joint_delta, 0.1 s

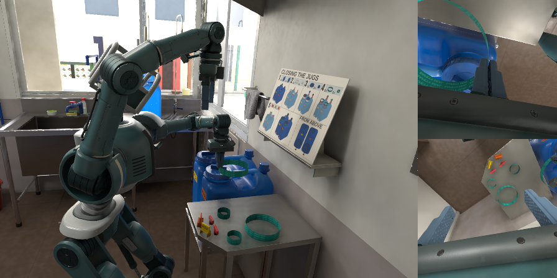R joints 162 1 -127 60 -16 109 -134, 352 -24 1316, 0 0 -100, 0 100 0, 110. L joints 83 61 -68 120 -86 106 -8, 384 258 977, 1 2 -100, -92 -39 -2, 2. Torso joints 341. Base. Camera 467 -880 1482, -12 94 -32, 99 14 6

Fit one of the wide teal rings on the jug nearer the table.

R500500500501500500500500 L489610524567535499463498 B500500500
